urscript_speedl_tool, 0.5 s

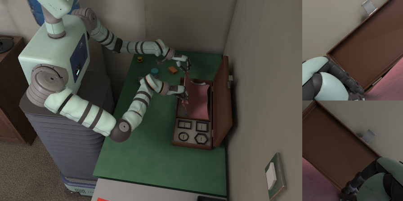R 151 892 816, 49 87 6, 87 -47 -15, 0, tips 13 26 104, 18 38 104, 4 38 105. L 184 893 1016, 44 87 -21, -87 47 14, 0, tips 13 -27 104, 17 -37 104, 4 -34 103. Base. Camera 1025, -1 75 67, 100 2 0

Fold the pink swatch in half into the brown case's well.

speedl(in_tool([-0.004, -0.057, 0.022, 0.00, 0.00, 0.00]), a=5) # right
rq_move(255) # right
set_thumb([0.000, 0.000, 0.000]) # right
set_index([0.000, 0.000, 0.000]) # right
set_middle([0.000, 0.000, 0.000]) # right
speedl(in_tool([-0.003, 0.057, 0.023, 0.00, 0.00, 0.00]), a=5) # left
rq_move(255) # left
set_thumb([0.000, 0.000, 0.000]) # left
set_index([0.000, 0.000, 0.000]) # left
set_middle([0.000, 0.000, 0.000]) # left
set_base([0.000, 0.000, 0.000])
